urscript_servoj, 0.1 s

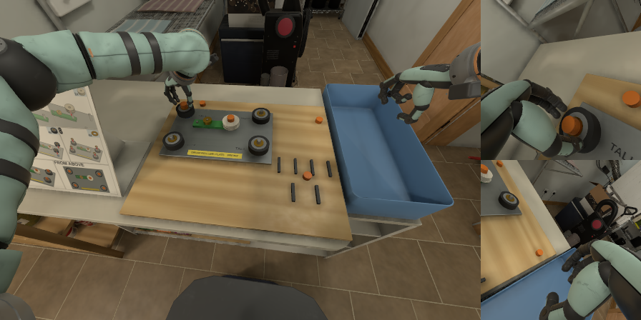R joints 90 90 -60 118 107 -74 55, 527 -253 184, 0 0 -100, 94 34 0, 22, tips 13 16 90, 14 63 91, 5 37 62. L joints 107 51 -97 75 110 -112 154, 649 262 80, 0 0 -100, -34 -94 0, 39, tips 13 -13 104, 18 -65 105, 3 -65 105. Torso joints 163. Base. Head 7 42. Camera 195 10 445, 56 9 -82, 12 -99 -3
servoj([1.5695, 1.5767, -1.0473, 2.0523, 1.8634, -1.2950, 0.9660]) # right
rq_move(187) # right
set_thumb([0.013, 0.016, 0.090]) # right
set_index([0.014, 0.063, 0.091]) # right
set_middle([0.005, 0.037, 0.062]) # right
servoj([1.8754, 0.8878, -1.6850, 1.3148, 1.9141, -1.9523, 2.6829]) # left
rq_move(131) # left
set_thumb([0.013, -0.013, 0.104]) # left
set_index([0.018, -0.065, 0.105]) # left
set_middle([0.003, -0.065, 0.105]) # left
set_torso([0.163])
set_base([0.000, 0.000, 0.0000])
set_head([0.1272, 0.7303])

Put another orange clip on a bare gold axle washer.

set_thumb([0.013, 0.016, 0.091]) # right
servoj([1.8841, 0.8838, -1.6825, 1.3027, 1.9238, -1.9610, 2.6763]) # left
rq_move(129) # left
set_index([0.018, -0.066, 0.106]) # left
set_base([0.000, 0.000, -0.0002])
